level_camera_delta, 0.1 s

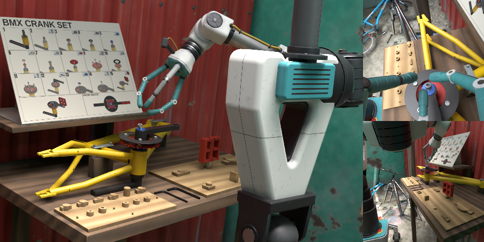R -65 301 1487, -49 70 -51, -18 50 85, 22, tips 0 -17 200, 15 8 199, -15 9 200. Base. Camera 531, 2 22 98, 99 -11 0

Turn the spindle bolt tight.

R495496495543466494501t500500500i501500500m500500500 B500500500
